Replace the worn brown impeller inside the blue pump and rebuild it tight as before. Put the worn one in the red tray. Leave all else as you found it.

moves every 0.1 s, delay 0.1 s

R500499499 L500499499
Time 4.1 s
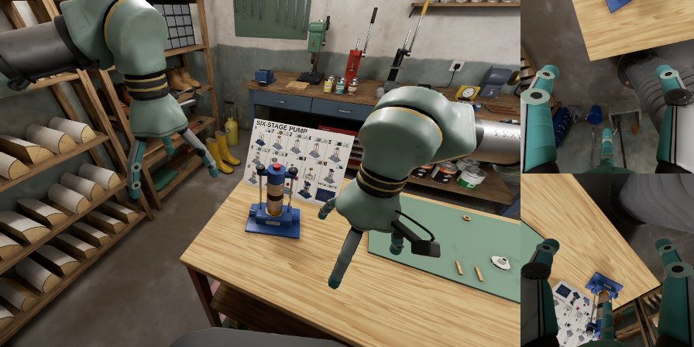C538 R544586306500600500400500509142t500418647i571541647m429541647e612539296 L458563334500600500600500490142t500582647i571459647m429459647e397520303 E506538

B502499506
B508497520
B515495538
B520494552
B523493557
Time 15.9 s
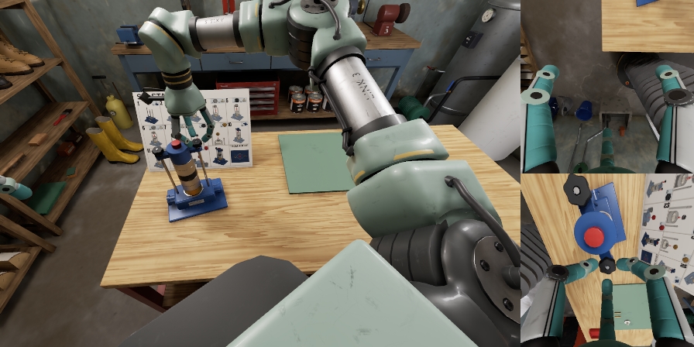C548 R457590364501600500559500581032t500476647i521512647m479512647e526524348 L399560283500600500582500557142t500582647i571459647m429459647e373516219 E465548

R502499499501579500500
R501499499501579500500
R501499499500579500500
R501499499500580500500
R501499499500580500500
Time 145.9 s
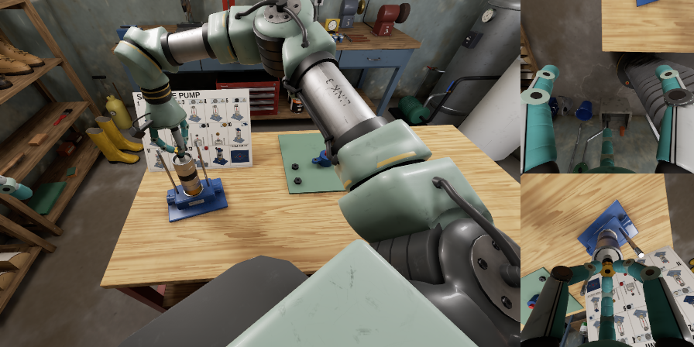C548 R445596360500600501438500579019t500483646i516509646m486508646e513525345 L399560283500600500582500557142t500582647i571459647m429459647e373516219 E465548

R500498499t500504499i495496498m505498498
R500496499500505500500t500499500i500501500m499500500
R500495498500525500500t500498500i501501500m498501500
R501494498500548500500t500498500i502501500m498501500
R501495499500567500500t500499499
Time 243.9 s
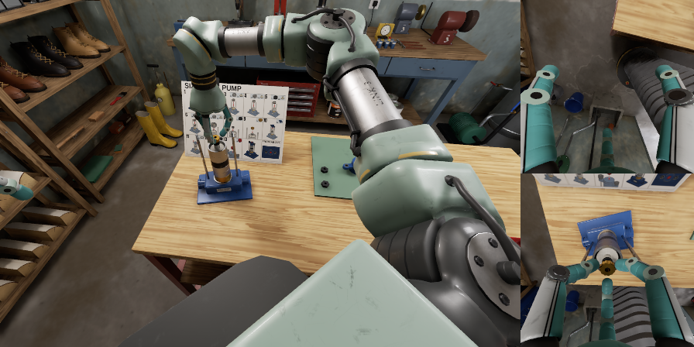C548 R468596374500600500588500453029t500478647i519511647m480512647e535530351 L399560283500600500582500557142t500582647i571459647m429459647e373516219 E465548

R501499499500421501500
R501498499500421501500
R501498499500422500500
R501499499500422500500
R501499499500421500500
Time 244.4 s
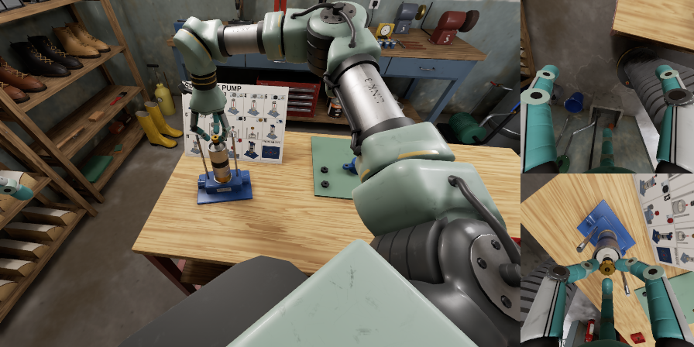C548 R468596374500600500584500554029t500478647i519511647m480512647e535528350 L399560283500600500582500557142t500582647i571459647m429459647e373516219 E465548

R501499499500421500500
R501500499500421500500
R501502499500425500500
R501502499500445500500
R501501499500468500500
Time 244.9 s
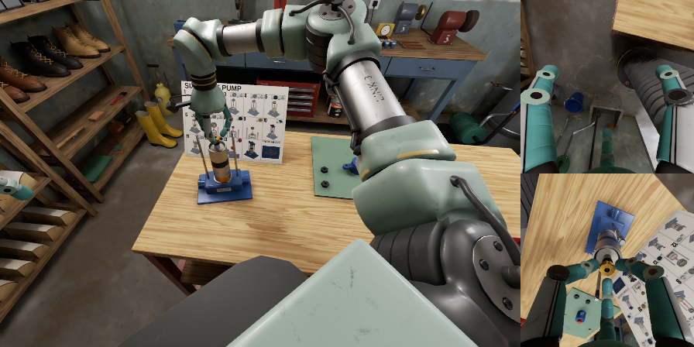C548 R468596374500600500495500600029t500478647i519511647m480512647e534526350 L399560283500600500582500557142t500582647i571459647m429459647e373516219 E465548

hold
hold
hold
hold
R501500499t500505500i496498500m504497500
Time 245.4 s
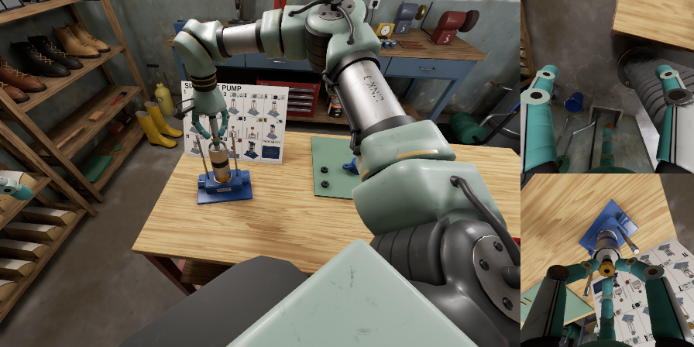C548 R468597374500600500467500594029t500478647i519511647m480511647e534526350 L399560283500600500582500557142t500582647i571459647m429459647e373516219 E465548

Rt500506500m505497500
R502501499t500506500i495498500m505497500
Rt500500499i495497500m505497500
Rt500505498i495497498m506497497
R501500499500504500500t500512495i488493493m513492493
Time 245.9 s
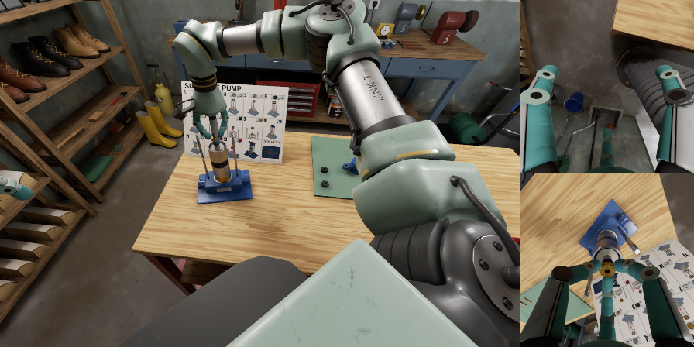C548 R468597375500600500467500594022t500480647i516509648m484509648e534526350 L399560283500600500582500557142t500582647i571459647m429459647e373516219 E465548

R501500499500523500500t500518492i481489488m519489488
R501500499500546500500t500518491i480489487m520488487
R501499499500565500500
R501499499500574500500i479491488
R501499499500577500500m518486488
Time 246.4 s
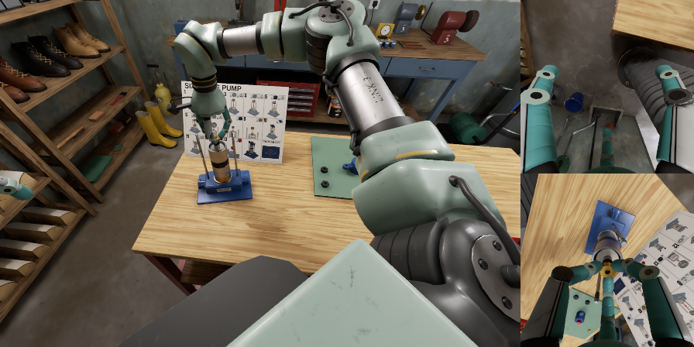C548 R468597374500600500514500599018t500483646i516507646m486510646e534527350 L399560283500600500582500557142t500582647i571459647m429459647e373516219 E465548

R501499499500578500500
R501499499500578500500
R502499499500579500500
R502499499500579500500i479493488m518485487
R502499499500579500500
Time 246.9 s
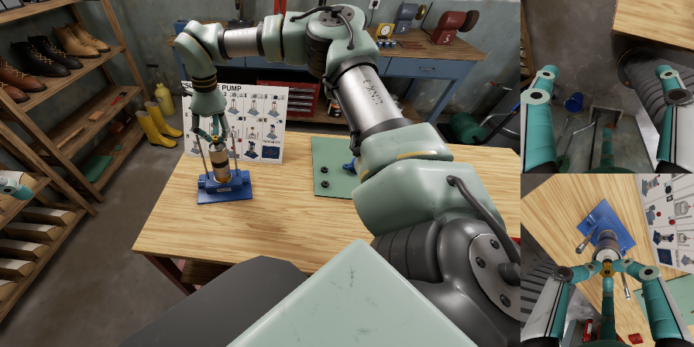C548 R468597374500600499593500537018t500483646i516507646m486510647e535529351 L399560283500600500582500557142t500582647i571459647m429459647e373516219 E465548

R501499499500579500500
R501499498500579500500
R501499498500579500500
R501498498500579499500
R501498498500579499500
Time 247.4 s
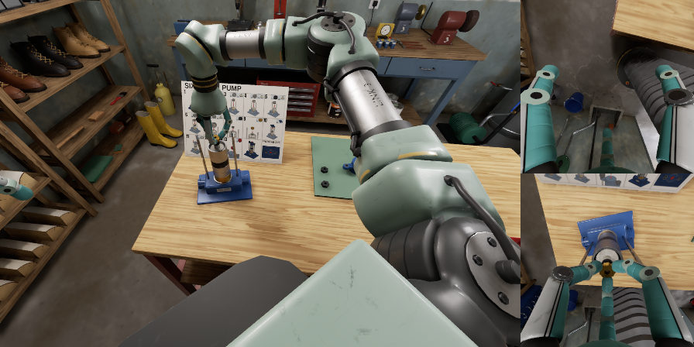C548 R468597374499600500578500437018t500483646i515508646m485509646e536531351 L399560282500600500582500557142t500582647i571459647m429459647e373516219 E465548

R501498498500579499500
R501499498500578500500
R501498498501578500500
R501498498501579500500
R500498499500579500500
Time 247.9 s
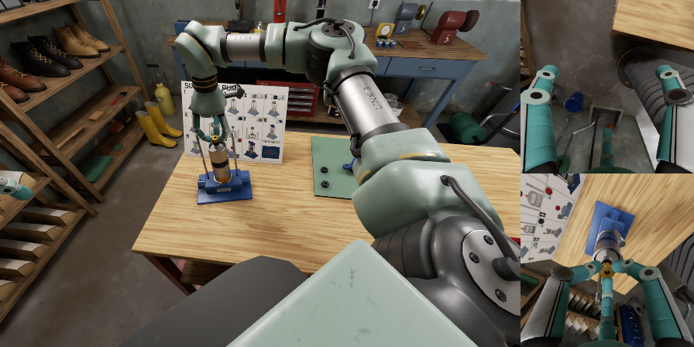C548 R469597374500600500483500401018t500483646i515508646m485509647e536534352 L399560282500600500582500557142t500582647i571459647m429459647e373516219 E465548

R500498499500579500500
R500498499500579500500t500516492i479493489m519485487
R500498499500579500500
R500498499500579500500
R501498499500579500500
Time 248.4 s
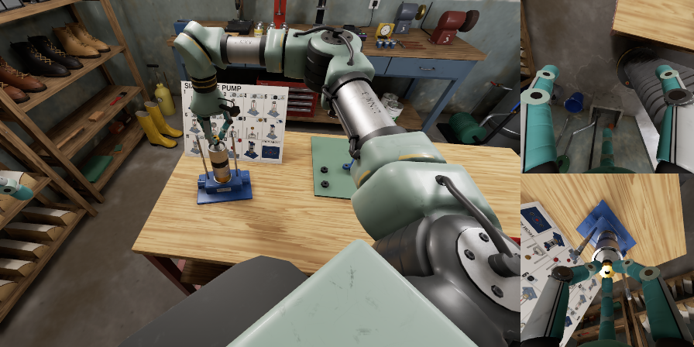C548 R468597374500600500406500467019t500483646i515508646m484509647e536537353 L399560283500600500582500557142t500582647i571459647m429459647e373516219 E465548

R501498499500575500500
R501498500500555500500
R501498500500532500500
hold
R501498499501505500500
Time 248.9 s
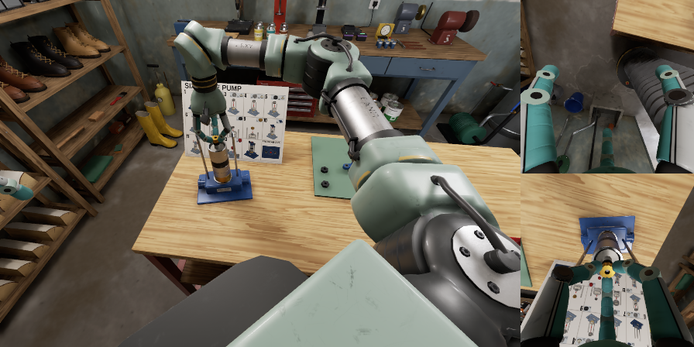C548 R469597374500600500410500543019t500483646i515509646m485509647e536541353 L399560283500600500582500557142t500582647i571459647m429459647e373516219 E465548

hold
hold
hold
R501496500t500512494i484494492m515489491
R501495500500496500500t500504499i494498498m505496498
R501493500500475500500t500499500i501500500m499500500
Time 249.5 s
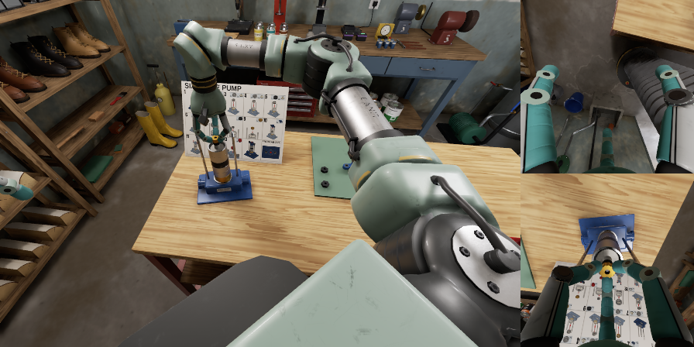C548 R469597374500600500411500545019t500483647i515509646m484509647e536541353 L399560283500600500582500557142t500582647i571459647m429459647e373516219 E465548

R501493499500451500500t500498500i501501500m498501500
R501494499500432500500t500497499i502501499m497502499
R501497498500423500500i503502500m497502500
R501499498500420500500
R501499499500419500500t500499500m499501500
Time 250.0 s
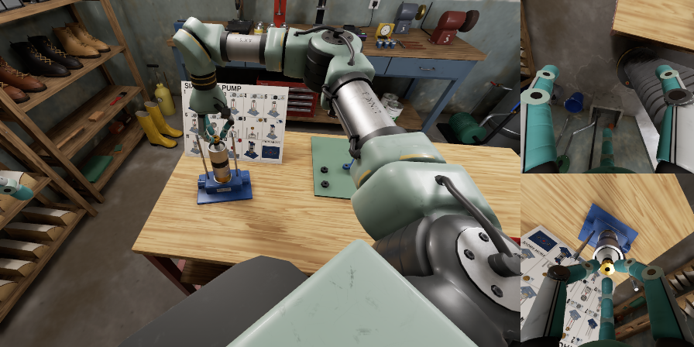C548 R468596374500600501403500476026t500479646i518510646m481510646e536537353 L399560283500600500582500557142t500582647i571459647m429459647e373516219 E465548

R501499499500418500500
R501499499500418500500
R501498499500418500500
R501499499500418500500i501500500
R501498499500418500500
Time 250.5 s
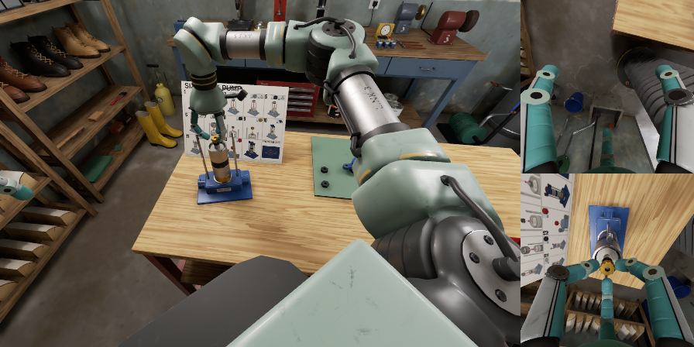C548 R469596374500600500478500403028t500478646i519511646m481511646e536534352 L399560283500600500582500557142t500582647i571459647m429459647e373516219 E465548

R501498499500418500500
R501499499500418500500
R501499499500418500500
R501499499500418500500
R501498499500418500500
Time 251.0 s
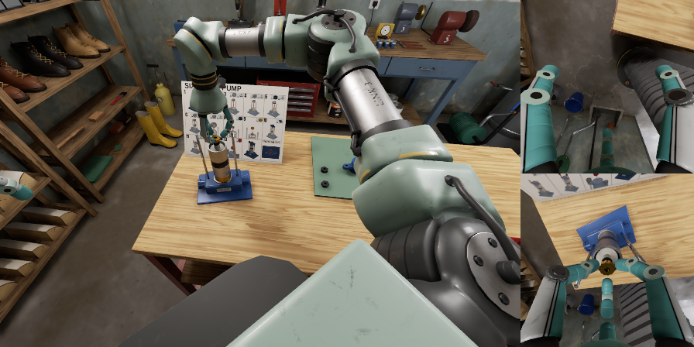C548 R469596375500600500577500436028t500478646i520511647m481511646e536531351 L399560283500600500582500557142t500582647i571459647m429459647e373516219 E465548

R501499498500417500500
R501498499500417500500
R501499499500418500500
R501498499500418500500
R501499499500418500500
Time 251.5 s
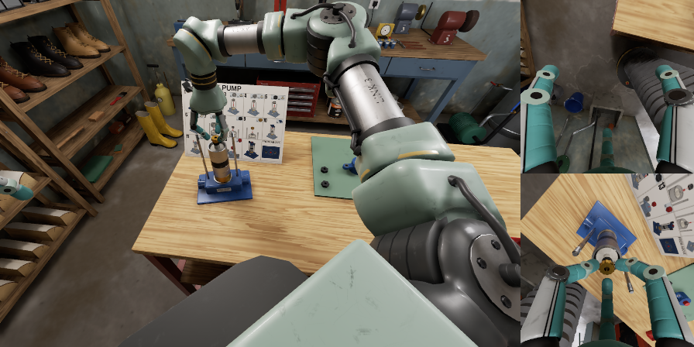C548 R469596374500600500591500541028t500478646i520511647m481511646e535528351 L399560283500600500582500557142t500582647i571459647m429459647e373516219 E465548

R501499499500418500500
R501501499500418500500
R501502498499422500500
R501502499500442500500
R501500499500466500500
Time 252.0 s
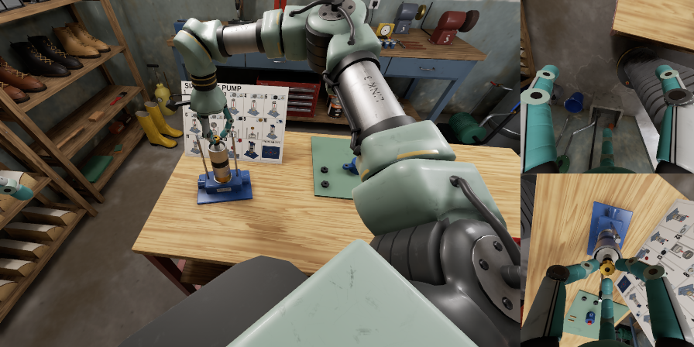C548 R469596374500600500507500600028t500478646i520511647m481511646e534527350 L399560283500600500582500557142t500582647i571459647m429459647e373516219 E465548

hold
hold
hold
hold
R501500499500501500500t500504500i496498500m503498500
R500501499m504498500
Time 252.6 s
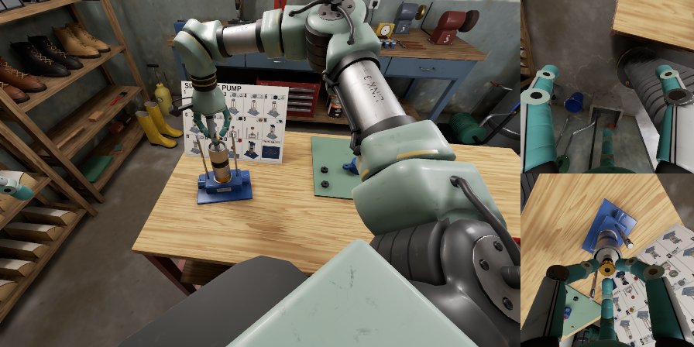C548 R469596374500600500486500599028t500478646i520511647m481511646e534526350 L399560283500600500582500557142t500582647i571459647m429459647e373516219 E465548

R500501499500502500500t500505500i496498500m504498500
Rt500500501i499500500m504498500
R501500499t500501499i498499499m501499499
R501500499500504500500t500507497i491495496m508495496
R501500499500524500500t500513493i484491491m515491491
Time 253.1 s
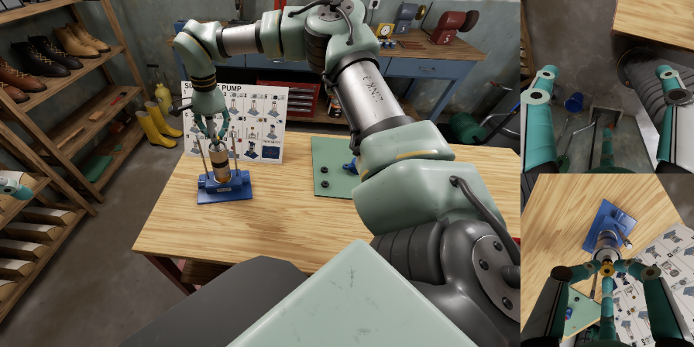C548 R468597375500600500488500599022t500481647i517510647m484509647e534527350 L399560283500600500582500557142t500582647i571459647m429459647e373516219 E465548

R501499499500548500500t500512495i486492493m514492493
R501499499500567500500i486492492m514491492
R501500499500577500500t500513494i484491491m515490491
R501500499500580500500t500514493i482490490m516489490
R501500499500582500500t500509496i488493494m511492494
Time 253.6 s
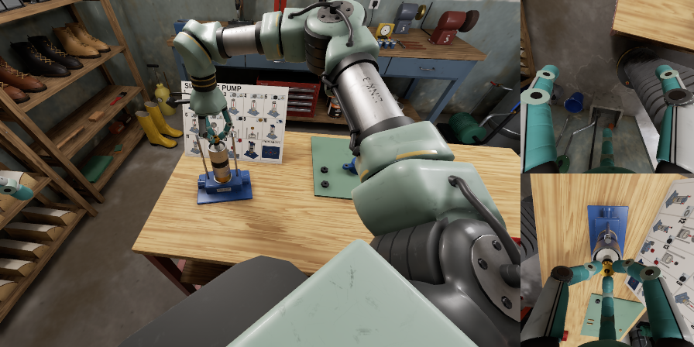C548 R468597375500600500546500589018t500483646i515508646m486509646e534528350 L399560283500600500582500557142t500582647i571459647m429459647e373516219 E465548

R501500498500582500500t500504498i494497497m505495497
R501502498500582500500m504497498
R500502498500582500500t500501500i495497498m505496498
R500502498500582500500t500502499i494497497m506495497
R500502498500582500500t500503499i493496497m507495496
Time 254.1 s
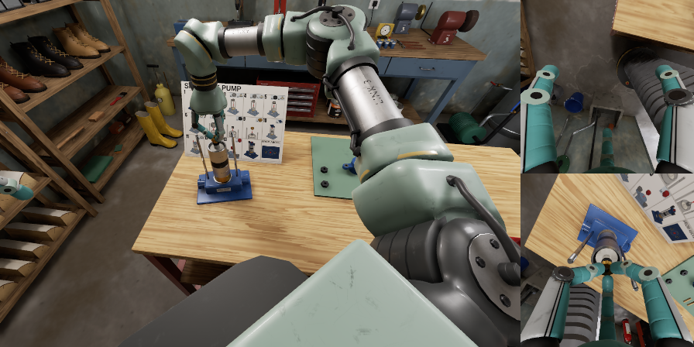C548 R468596375500600500600500499012t500487644i512507644m487508645e535529351 L399560283500600500582500557142t500582647i571459647m429459647e373516219 E465548

R500502498500582500500i492496496m508494496
R500502499500582500500t500504498i491495495m509493495
R500502499500582500500t500505497i489494494m510493494
R500502499500582500500t500506497m511492493
R500502500500582500500t500507497i487493493m512492493
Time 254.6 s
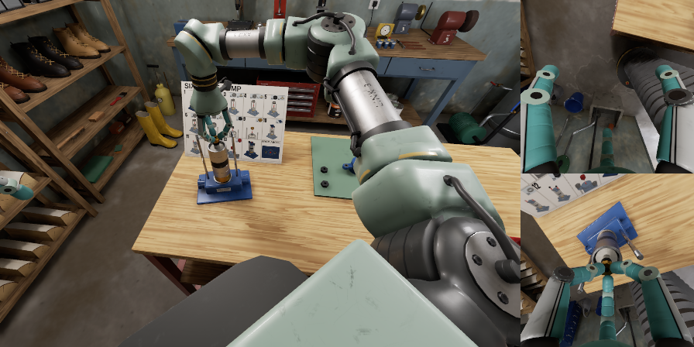C548 R468596375499600500544500410012t500487644i513506645m488508645e536532352 L399560283500600500582500557142t500582647i571459647m429459647e373516219 E465548

R500502500500582500500t500508496i486493492m513491492
R500502500500582500500t500509496i485492492m514490492
R500502500500582500500t500510495i484492490m515490490
R501502500500582500500
R501502500500582500500
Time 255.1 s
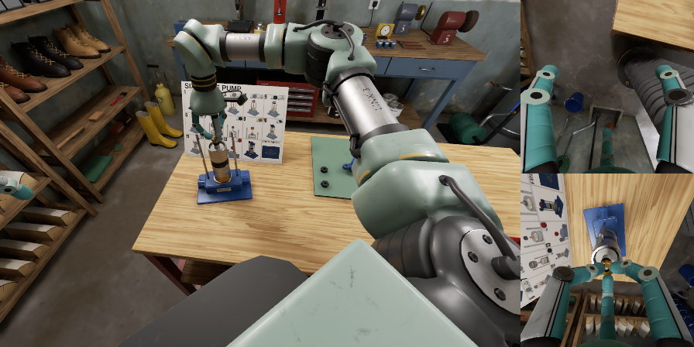C548 R468596374500600500440500420011t500487644i512506645m488508645e536535353 L399560283500600500582500557142t500582647i571459647m429459647e373516219 E465548

R501502500500582500500
R502502500500583500500
R502502500500579500500
R502502500500558500500
R502502499500534500500
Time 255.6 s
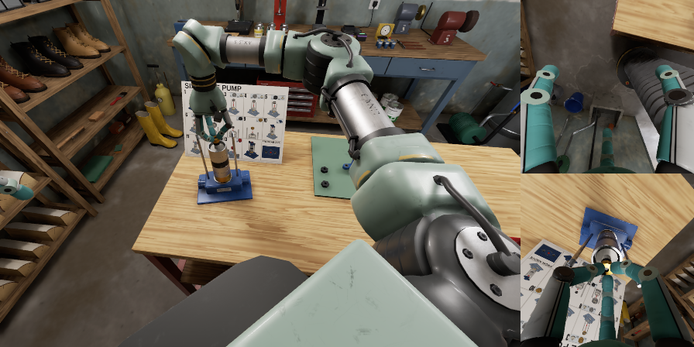C548 R468596375500600500402500518011t500487644i512506645m488508645e536539353 L399560283500600500582500557142t500582647i571459647m429459647e373516219 E465548

hold
hold
hold
hold
R502500499m516490490
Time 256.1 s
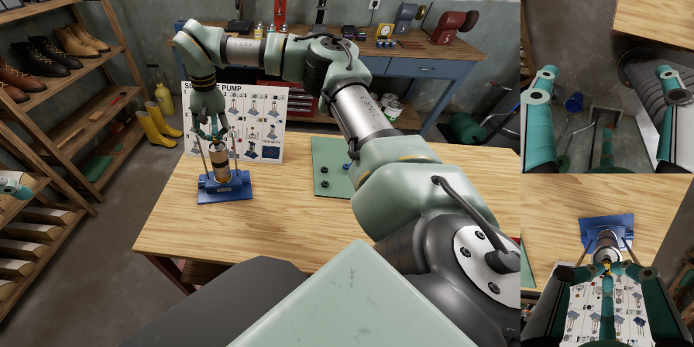C548 R468596375500600501411500546011t500487644i512506645m487508645e536540353 L399560283500600500582500557142t500582647i571459647m429459647e373516219 E465548

R502498499500495500500t500505497i489494494m511493493
R502497499500475500500t500497501i499500499m501499499
R502496499500451500500t500491502i506504501m494503501
R502495499500432500500t500490503i508505502m493504502
R502496499500423500500t500490502i508504502m493504502
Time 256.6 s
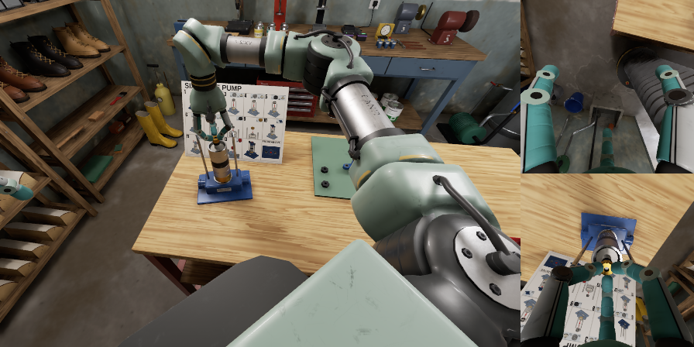C548 R468596374500600500402500518018t500482645i514508645m485509645e536539353 L399560283500600500582500557142t500582647i571459647m429459647e373516219 E465548

R501498499500420500500t500497501i504502501
R500498499500419500500
R500499499500418500500
R501498499500418500500
R501498499500418500500
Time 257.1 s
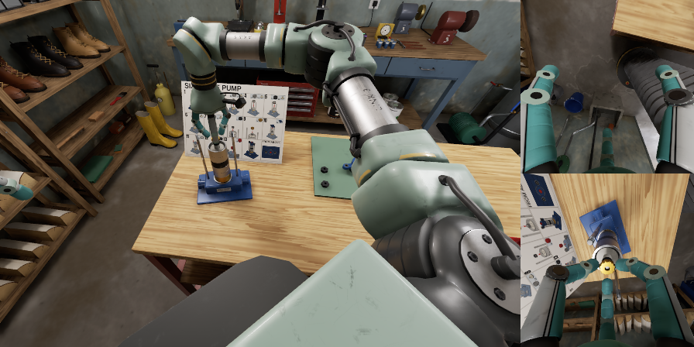C548 R468596374500600500438500422030t500477647i520511646m480512647e536535352 L399560283500600500582500557142t500582647i571459647m429459647e373516219 E465548

R501498499500418500500
R501499499500418500500
R501499499500418500500
R501499499500418500500
R501498499500418500500
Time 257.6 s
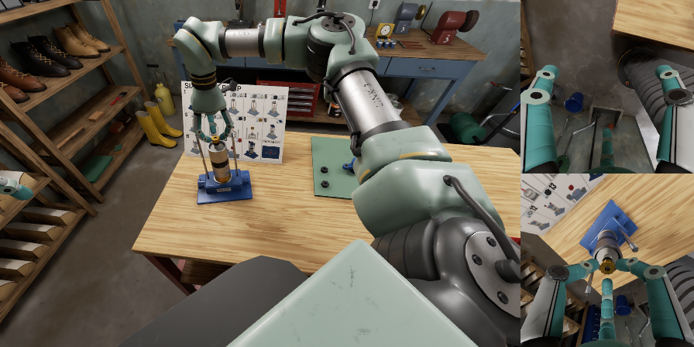C548 R468596374500600500542500409030t500477647i520511646m480512647e536532351 L399560283500600500582500557142t500582647i571459647m429459647e373516219 E465548

R501498499500418500500
R501499498500418500500
R501499498500418500500
R501499499500418500500
R501498499500418500500
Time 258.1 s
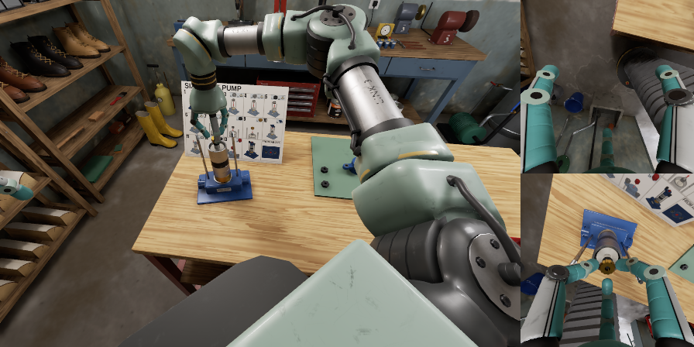C548 R468596374500600500600500497030t500477647i520511646m480512647e535529351 L399560283500600500582500557142t500582647i571459647m429459647e373516219 E465548

R501498499500418500500
R501499499500418500500
R501499499500418500500
R501501499499418500500
R501502499499422500500
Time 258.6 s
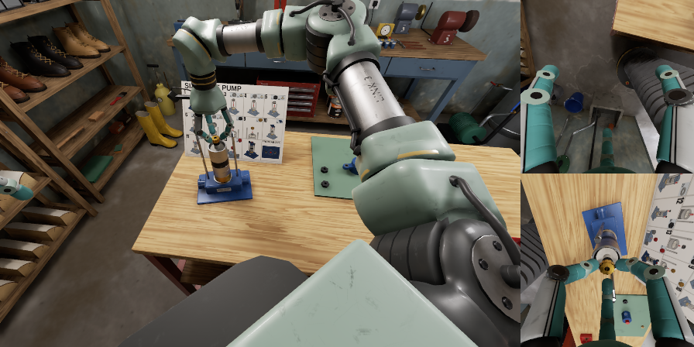C548 R468596374500600500548500588030t500477647i520511646m480512647e535527350 L399560283500600500582500557142t500582647i571459647m429459647e373516219 E465548

R501502499500443500500
R501501499500467500500
hold
R501499499500495500500
hold
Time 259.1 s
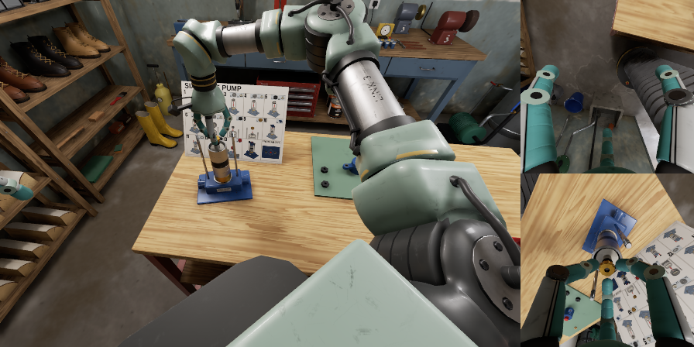C548 R468597374500600500489500599030t500477647i520511646m480512647e534526350 L399560283500600500582500557142t500582647i571459647m429459647e373516219 E465548

hold
hold
R501500498500494500500t500505500i497498500m504498500
R501501498500489500500i496498500m504497500
R501501498500489500500t500505500m504497500
Rt500505500i496498500m505497500
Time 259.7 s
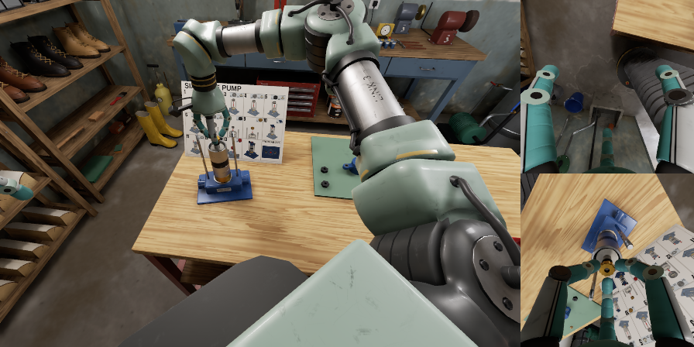C548 R468597374500600500484500599024t500481647i518510646m482510647e534526350 L399560283500600500582500557142t500582647i571459647m429459647e373516219 E465548

Rt500500499i496498500m501500500
R501500499500503500500t500504498i497498498m505497497
R501500499500523500500t500510495i489493494m513493493
R501500499500546500500t500515493i483490490m519489489
R501499499500564500500t500516492i482490489m520488488
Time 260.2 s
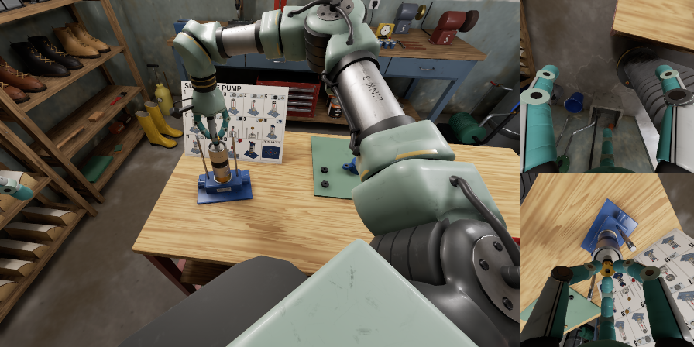C548 R468597374501600500483500599019t500483646i515509646m484509646e534526350 L399560283500600500582500557142t500582647i571459647m429459647e373516219 E465548

R501500499500574500500t500510495i487493493m513492493
R501502499500577500500
R501501499500579500500t500507497m513493493
R501501499500579500500t500508496i487494493m514493492
R501501499500579500500t500509496i486493492m515492492
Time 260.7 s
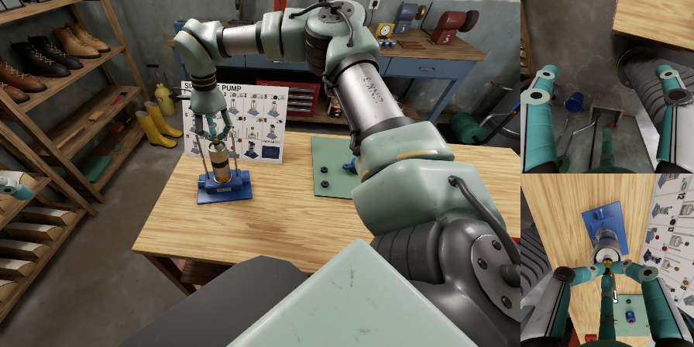C548 R468596375500600500569500573011t500488644i513506645m487507645e534528351 L399560283500600500582500557142t500582647i571459647m429459647e373516219 E465548

R501501499500579500500t500510495i485492491m516491491
R501501499500579500500
R501501499500579500500t500511494i484491490m517490489
R501501499500579500500
R501501499500579499500
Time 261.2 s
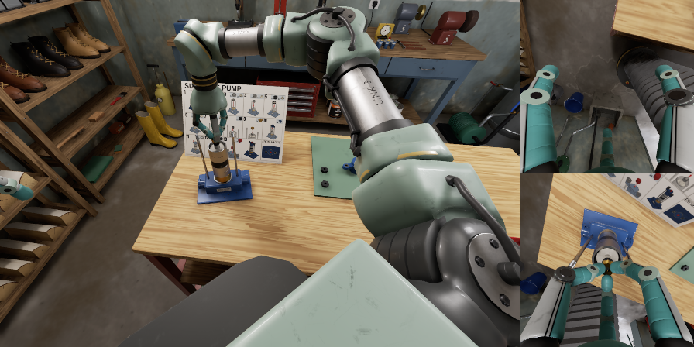C548 R468596375499600499597500476011t500488644i513506645m487507645e535530351 L399560283500600500582500557142t500582647i571459647m429459647e373516219 E465548

R501501499500579499500
R501501499500579499500
R501501499500579500500
R501501499500579500500
R501501499500579500500
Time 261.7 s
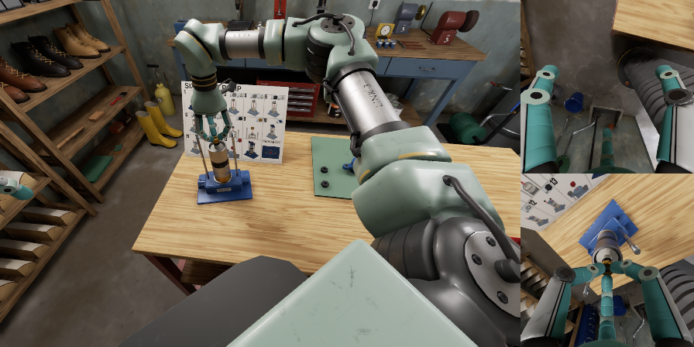C548 R468596375500600500527500404011t500488644i513506645m487507645e536532352 L399560283500600500582500557142t500582647i571459647m429459647e373516219 E465548

R501501499500579500500
R501501499500579500500
R501501499500579500500
R501501499500575500500
R501501499500555500500
